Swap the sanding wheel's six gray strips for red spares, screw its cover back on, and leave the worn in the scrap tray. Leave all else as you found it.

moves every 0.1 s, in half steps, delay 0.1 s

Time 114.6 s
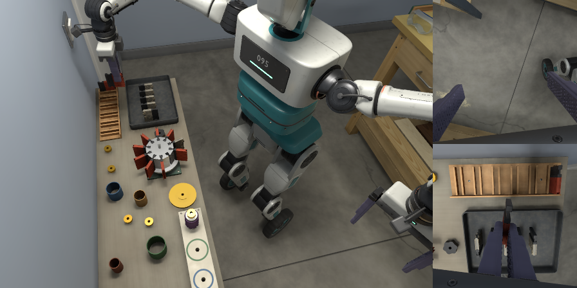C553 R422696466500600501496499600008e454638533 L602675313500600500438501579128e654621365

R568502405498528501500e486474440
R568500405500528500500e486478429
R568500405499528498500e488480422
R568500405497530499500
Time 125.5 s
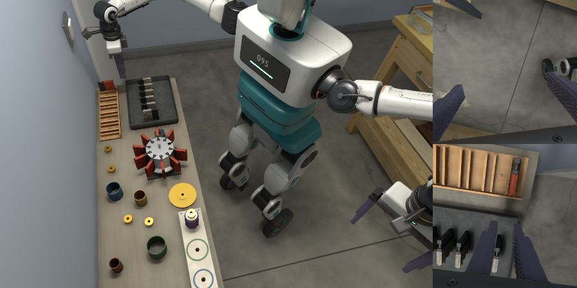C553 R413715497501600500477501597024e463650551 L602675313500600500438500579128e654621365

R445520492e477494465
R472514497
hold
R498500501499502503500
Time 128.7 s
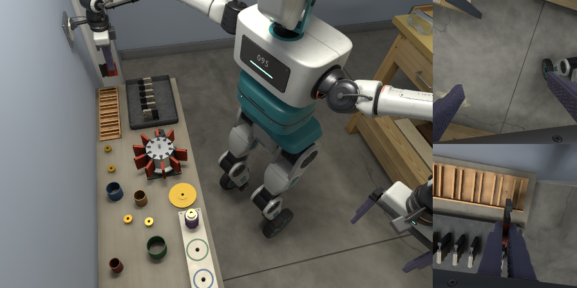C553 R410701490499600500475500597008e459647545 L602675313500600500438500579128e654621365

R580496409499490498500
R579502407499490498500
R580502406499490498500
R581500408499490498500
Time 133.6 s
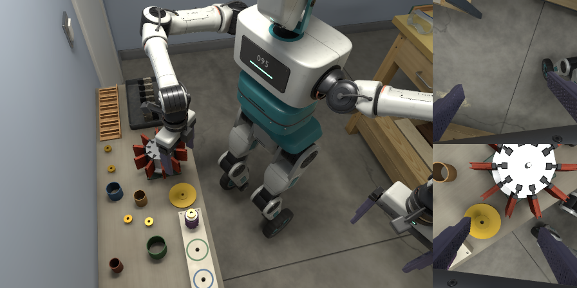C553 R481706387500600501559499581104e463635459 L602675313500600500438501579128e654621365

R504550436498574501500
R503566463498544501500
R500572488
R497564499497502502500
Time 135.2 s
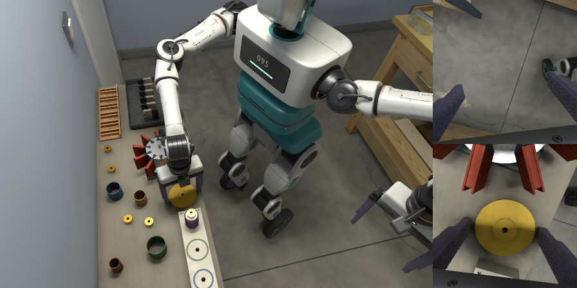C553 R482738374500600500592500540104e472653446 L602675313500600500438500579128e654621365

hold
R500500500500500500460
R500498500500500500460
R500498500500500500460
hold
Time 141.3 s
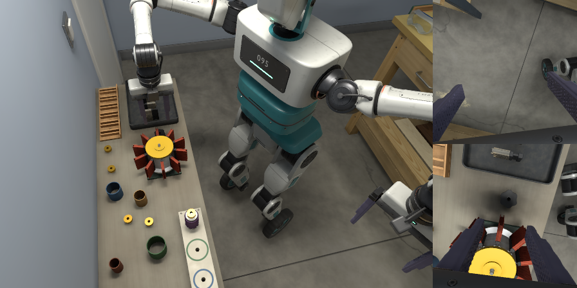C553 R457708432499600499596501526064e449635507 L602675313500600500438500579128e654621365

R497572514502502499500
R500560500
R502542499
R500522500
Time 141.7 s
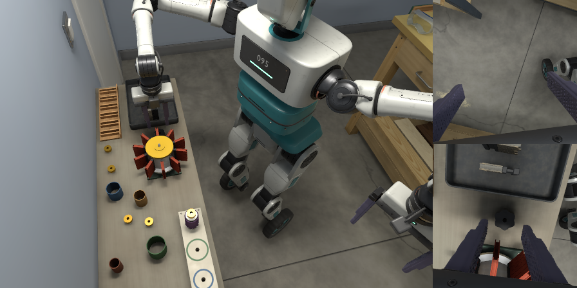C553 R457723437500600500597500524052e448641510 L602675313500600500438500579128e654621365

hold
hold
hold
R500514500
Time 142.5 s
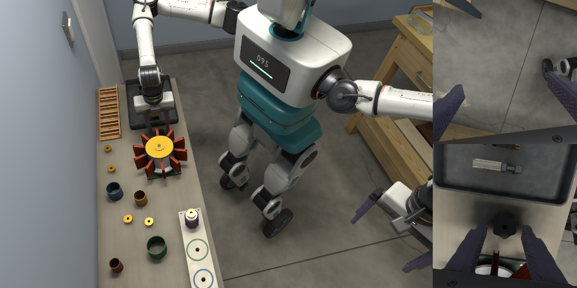C553 R457732437500600500597500523052e447645509 L602675313500600500438500579128e654621365

R500530500
R500516500
R500506500
hold
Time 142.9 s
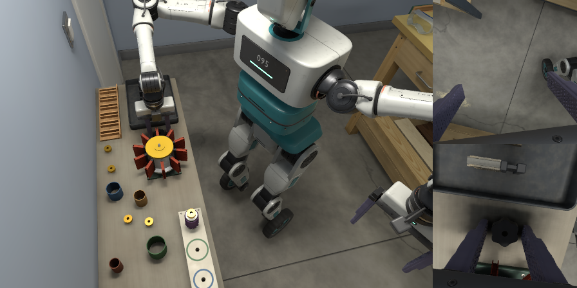C553 R457737437500600500597500523052e447647508 L602675313500600500438500579128e654621365

R500500500500500500460
R500500500500500500460
R500500500500500500460
R500500500500500500460
R500500500500500500490
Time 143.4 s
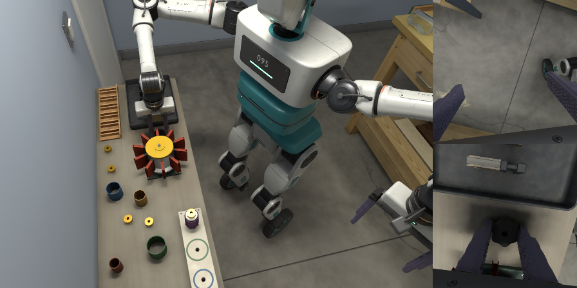C553 R457738437500600500597500523036e447648508 L602675313500600500438500579128e654621365

R500500500500500500490
R500500500500500500490
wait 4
R500480500
R500456500
R500434500e504466507
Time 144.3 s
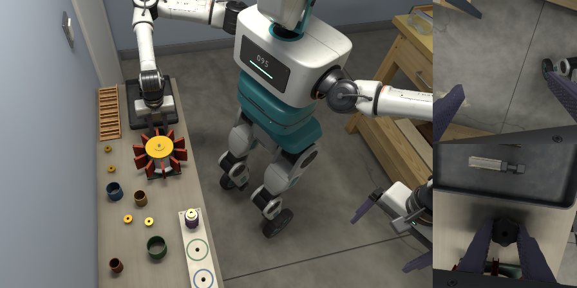C553 R456735437500600500597500523036e447647508 L602675313500600500438500579128e654621365

R500418500
R500410500
R501410497500496500500
R501416487500470500500
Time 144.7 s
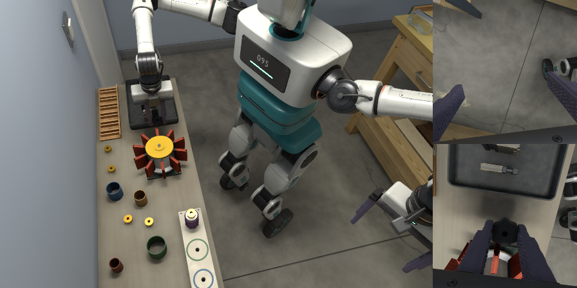C553 R457719437500600500597500523036e448639511 L602675313500600500438500579128e654621365

R504426476502440499500
R506448468502418499500e502480466
R505472463500408500500e501488461
R506488461500406500500e499498461
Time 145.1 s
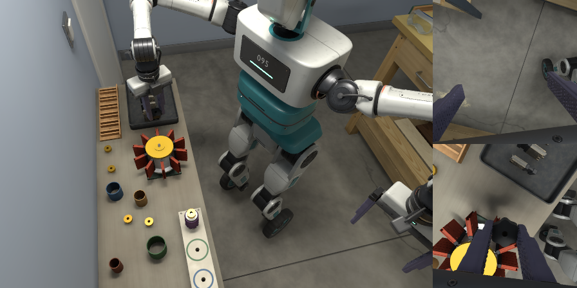C553 R458703431500600500575500566036e449634507 L602675313500600500438500579128e654621365

R506494461500404500500e499504461
R504498462498404501500e500506462
R504500462498404501500e500508462
R506500461500404500500e501506461
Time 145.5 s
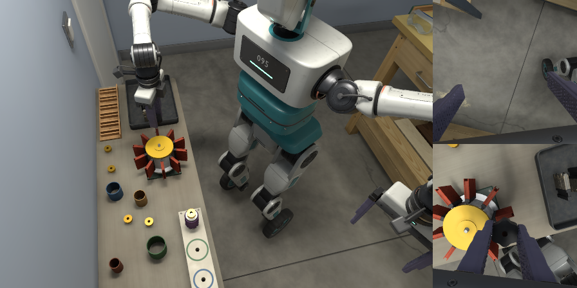C553 R459701423500600500512500599036e449634498 L602675313500600500438500579128e654621365

R506502461500404500500
R507502462500404500500
R506502461498404501500
R504506462498402501500
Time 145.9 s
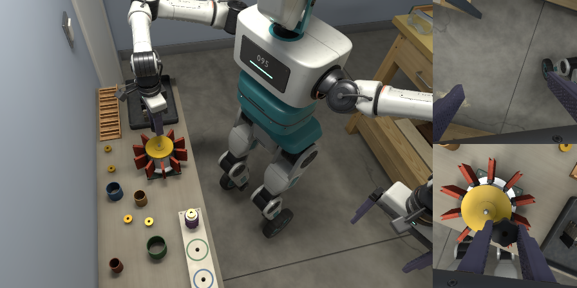C553 R460701415500600500450500587036e450636490 L602675313500600500438500579128e654621365

R505510463498406501500
R504520469500422500500
R504526476500440500500e504512473
R501524487498466501500e501508487
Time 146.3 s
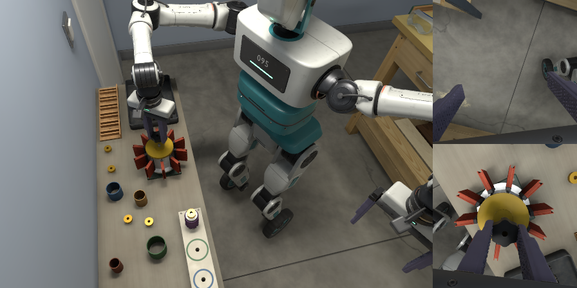C553 R461704408500600500407500536036e451640482 L602675313500600500438500579128e654621365

R501518497e500506496
R500516500500498500500
R500516500
hold
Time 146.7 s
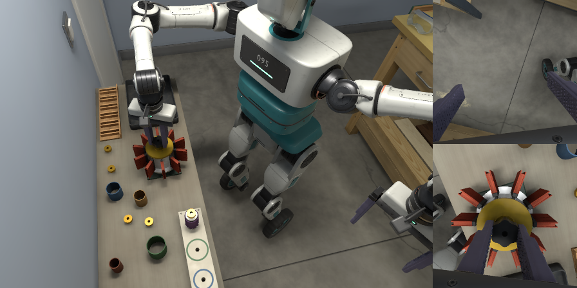C553 R462709406500600500402500522036e451641480 L602675313500600500438501579128e654621365

R500502500
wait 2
R500502500500530500500
R500502500500564500500
R500502500500588500500
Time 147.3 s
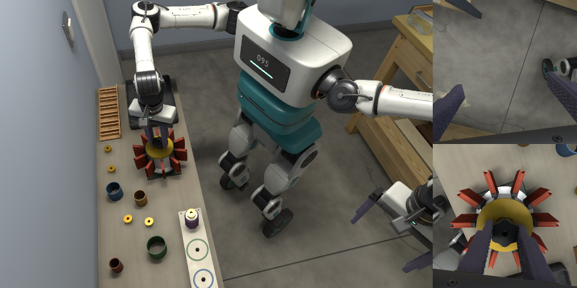C553 R462709406500600500403500524036e451642480 L602675313500600500438500579128e654621365

R500502500500602500500
R500502500500608500500e502490499
R500502500500610500500
R500502500500610500500
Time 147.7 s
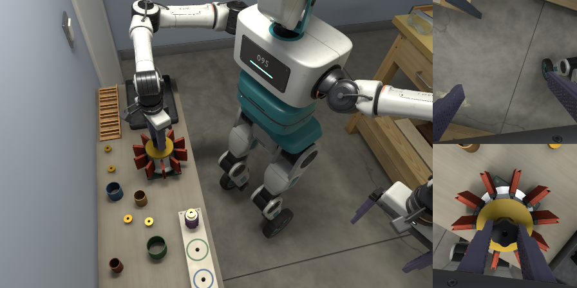C553 R462710406500600500449500586036e451640480 L602675313500600500438500579128e654621365

R499502498500610500500
R499502498500610500500e503486501
R499502498500612500500
R499502498500612500500
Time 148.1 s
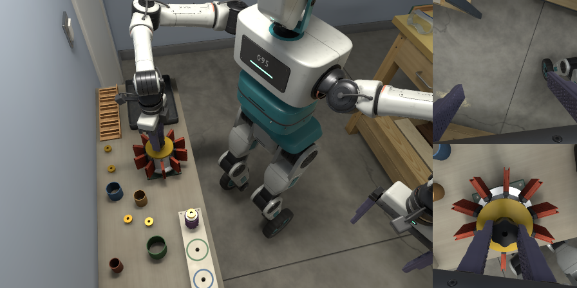C553 R462710406500600500520500598036e452638480 L602675313500600500438500579128e654621365

R499502498500610500500
R499502498500610500500
R499500498500610500500
R499500498500610500500e505482497
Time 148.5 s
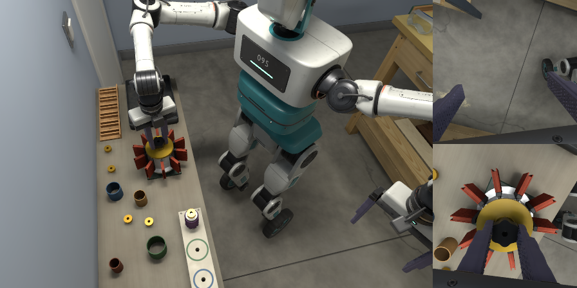C553 R462710406500600500591500541036e452636480 L602675313500600500438500579128e654621365

R499500498500610500500
R499500498500610500500
R499500498500610500500
R499500498500610500500
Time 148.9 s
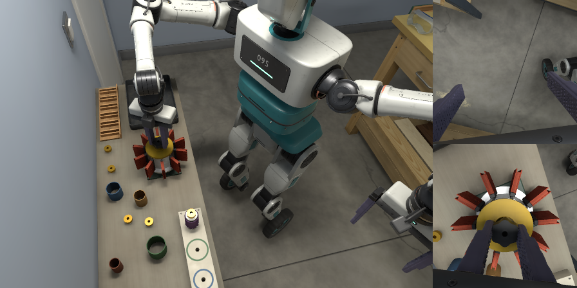C553 R462710406500600500592500460036e453633480 L602675313500600500438500579128e654621365

R499500498500610500500
R499500498500610500500e507482496
R499500498500610500500
R499500498500610500500
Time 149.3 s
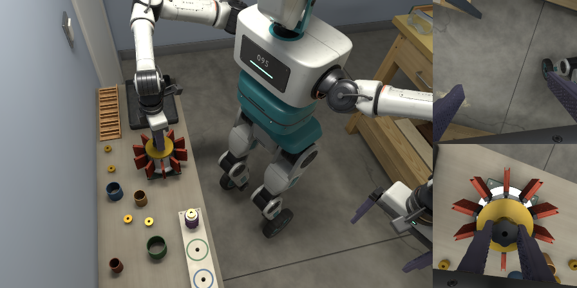C553 R462710406500600500532500405036e454630480 L602675313500600500438500579128e654621365

R499500498500610500500
R497500499500610500500e510478496
R497500499500608500500
R497500499500594500500
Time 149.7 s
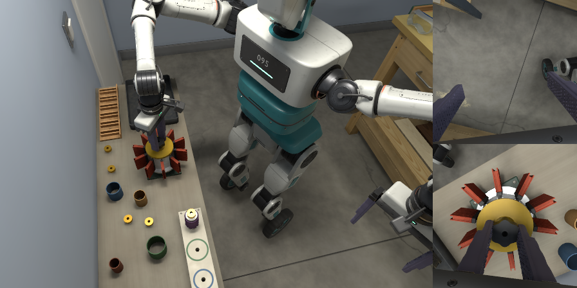C553 R462710406500600500452500412036e456626479 L602675313500600500438500579128e654621365

R497500499500576500500
R500500500500544500500
hold
hold
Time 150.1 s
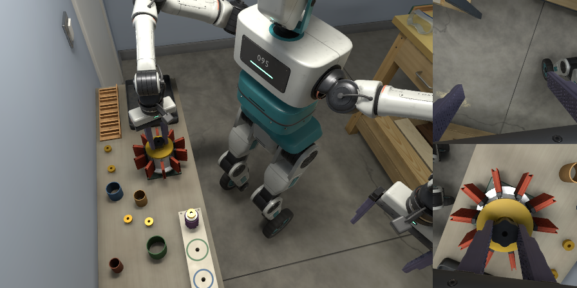C553 R462710406500600500413500451036e457624478 L602675313500600500438500579128e654621365

hold
R498500501500500500514
hold
hold
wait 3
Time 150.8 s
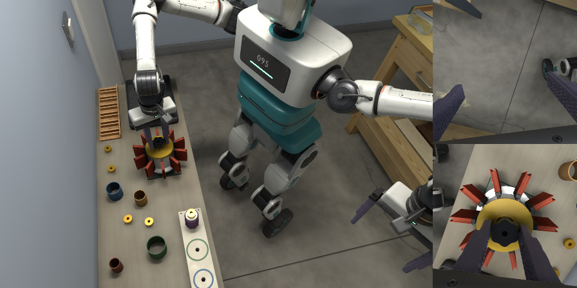C553 R462710406500600500412500452050e457623479 L602675313500600500438500579128e654621365

R502500499500482500500
R502500499500452500500
R500500500500422500500
R500500500500398500500
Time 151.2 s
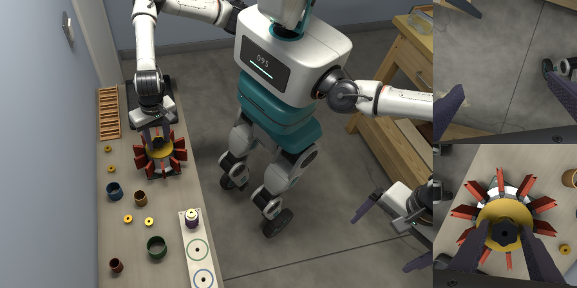C553 R462710406500600500418500443050e456624479 L602675313500600500438500579128e654621365

R500500500500386500500
R500500500500382500500
R500502500500382500500e496512500
R500500500500382500500
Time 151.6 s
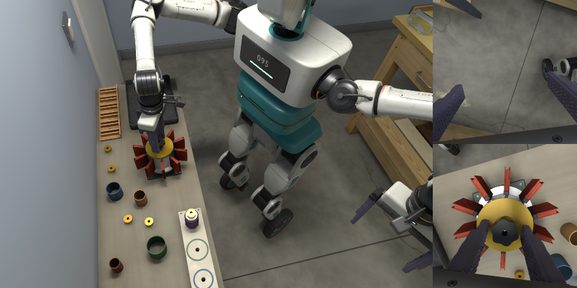C553 R462710406500600500493500400050e454629480 L602675313500600500438500579128e654621365

R500500500500382500500
R500500500500382500500
R500500500500384500500
R500500500500384500500
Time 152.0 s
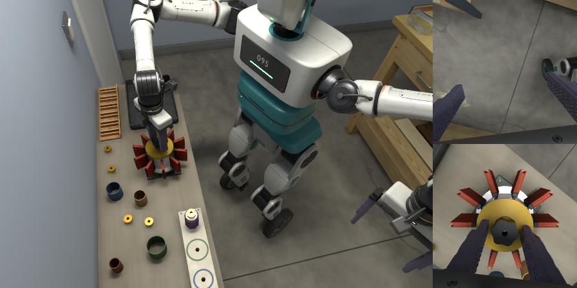C553 R462710406500600500565500424050e453632480 L602675313500600500438500579128e654621365

R500500500500382500500
R500500500500382500500e497510499
R499500498500382500500
R500500500500382500500
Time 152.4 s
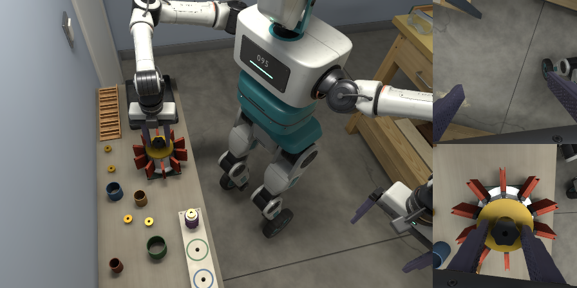C553 R462710406500600500599500514050e452635480 L602675313500600500438500579128e654621365

R500500500500382500500
R500500500500382500500
R500500500500382500500e499506498
R500500500502384499500
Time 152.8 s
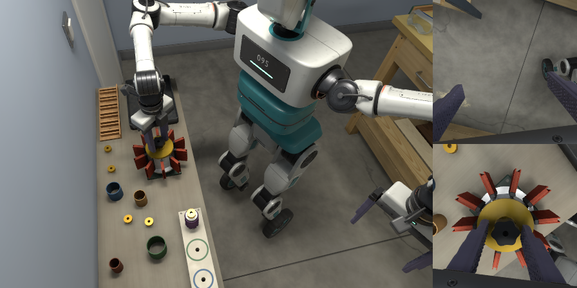C553 R462710406500600500551500586050e452638480 L602675313500600500438500579128e654621365

R500500500500384500500
R502502499500382500500
R500502500500382500500
R500500500500382500500
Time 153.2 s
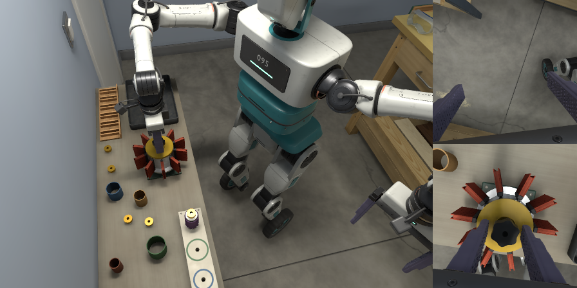C553 R462710406500600500465500594050e451640480 L602675313500600500438500579128e654621365

R500500500500392500500e500502500
R500500500500408500500
R500498500500436500460
R500500500500472500460
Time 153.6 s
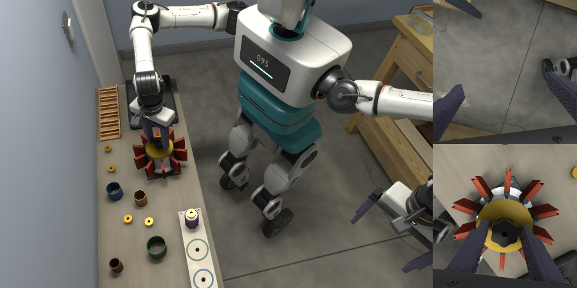C553 R462710406500600500408500539050e451642480 L602675313500600500438500579128e654621365

R500500500501494502460
hold
R500500500500500500464
hold
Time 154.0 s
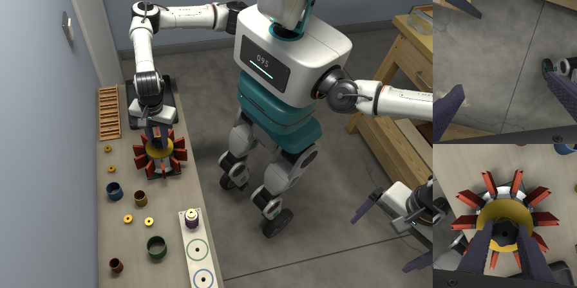C553 R462710406500600500404500527036e451642480 L602675313500600500438500579128e654621365

R500500500500518500500
R500500500500546500500
R500500500500574500500
R500500500500596500500
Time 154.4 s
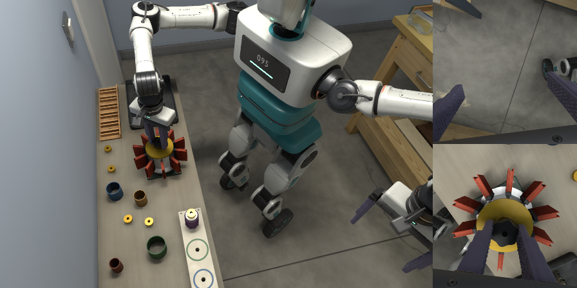C553 R462710406500600500409500542036e451642480 L602675313500600500438500579128e654621365

R500500500500606500500e502490499
R500500500500610500500
R500500500500610500500
R500500500500610500500
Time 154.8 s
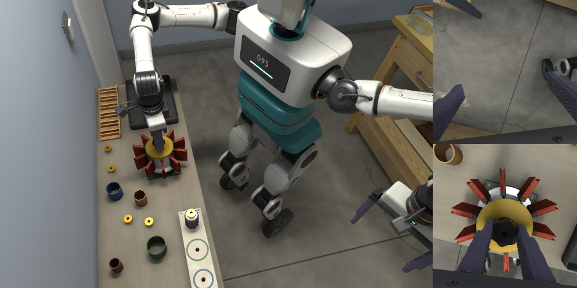C553 R462710406500600500475500597036e451640480 L602675313500600500438500579128e654621365

R500500500500610500500e503484498
R500500500500610500500
R499500498500610500500
R499500498500612500500
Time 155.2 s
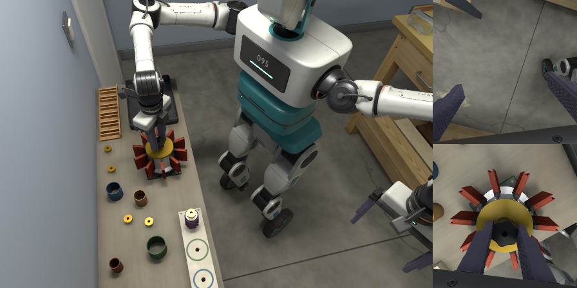C553 R462710406500600500546500589036e452638481 L602675313500600500438500579128e654621365

R499500498500612500500
R499500498500610500500
R499500498500610500500
R499500498500610500500e505482497
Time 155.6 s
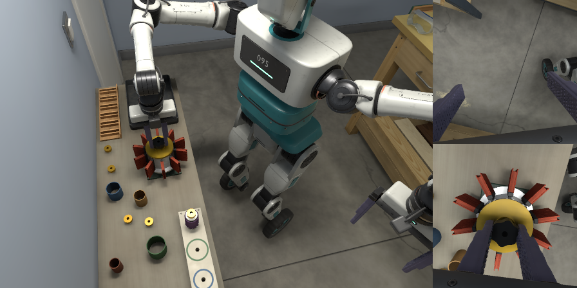C553 R462710406500600500597500525036e452636481 L602675313500600500438500579128e654621365

R499500498500610500500
R499500498500612500500
R499500498500612500500
R499500498500610500500
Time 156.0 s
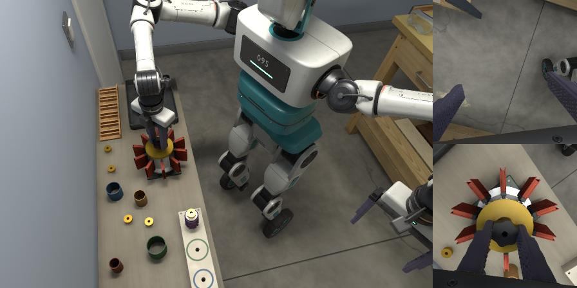C553 R462710406500600500577500436036e453633480 L602675313500600500438500579128e654621365

R499500498500610500500
R499500498500610500500e507482496
R497500499500610500500
R497500499500612500500
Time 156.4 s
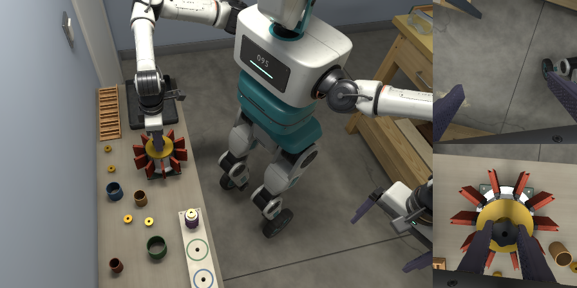C553 R462710406500600500515500401036e454630480 L602675313500600500438500579128e654621365

R497500499500612500500
R497500499500610500500e510478496
R497500499500602500500
R497500499500586500500
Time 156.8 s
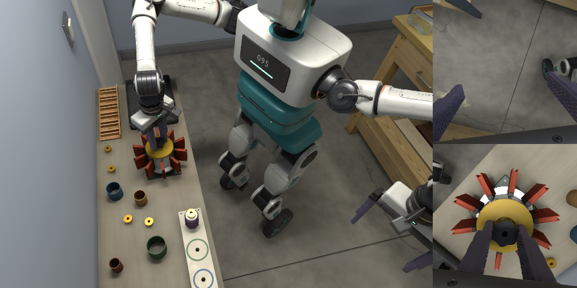C553 R462710406500600500429500429036e456626479 L602675313500600500438500579128e654621365

R498500501500558500500
R498500501500526500500
hold
R498500501500502500500
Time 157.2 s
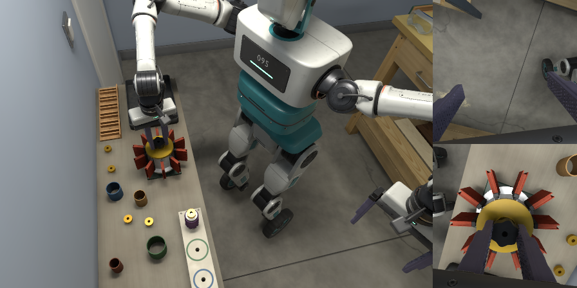C553 R462710406500600500409500458036e457624478 L602675313500600500438500579128e654621365

hold
hold
R498500501500498500514
hold
R498500501500500500500
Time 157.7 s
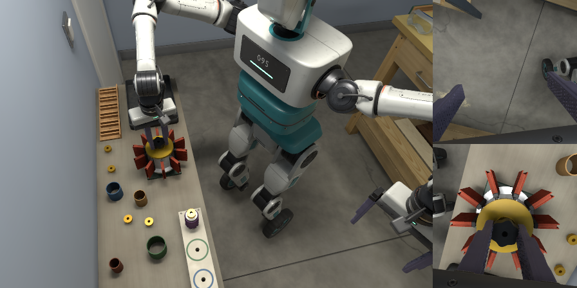C553 R462710406500600500409500459036e457624478 L602675313500600500438500579128e654621365

hold
hold
hold
R502500499500482500500
